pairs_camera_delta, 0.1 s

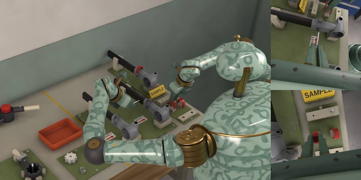R 170 38 1980, -28 61 74, 73 -36 57, 14. L -18 60 1850, 48 33 81, 67 46 -59, 6. Base. Camera 1249, 5 -81 -59

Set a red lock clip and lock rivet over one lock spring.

R: position x=-2 y=-15 z=-13 rotation rx=+0.5 ry=-4.6 rz=-3.3 grip=-14 | L: position x=+0 y=+0 z=+0 grip=-6 | base forward=+0 left=+0 turn_left=+0.0
